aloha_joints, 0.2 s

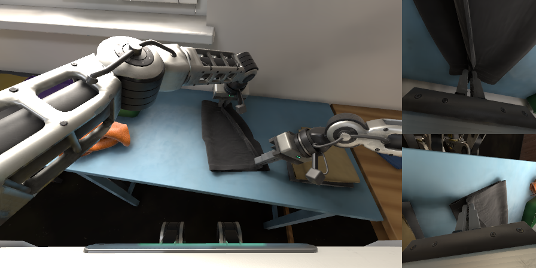R joints 77 75 -108 126 -88 39 -140, 316 -180 805, 6 56 -83, -3 83 56, 3. L joints 86 -20 -117 39 85 -67 66, 563 -86 807, 35 12 -93, -4 99 12, 8. Torso joints 366. Base. Head 0 54. Camera 113 0 1229, 58 0 -81, 0 -100 0
[1.495, -0.343, -2.049, 0.677, 1.489, -1.170, 1.147, 0.07, 1.345, 1.313, -1.887, 2.206, -1.529, 0.686, -2.441, 0.03, 0.366, 0.000, 0.000, 0.000, -0.001, 0.949]

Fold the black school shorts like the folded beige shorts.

[1.493, -0.344, -2.047, 0.674, 1.489, -1.166, 1.146, 0.40, 1.346, 1.315, -1.887, 2.206, -1.525, 0.688, -2.445, 0.25, 0.366, 0.000, 0.000, 0.000, -0.001, 0.948]
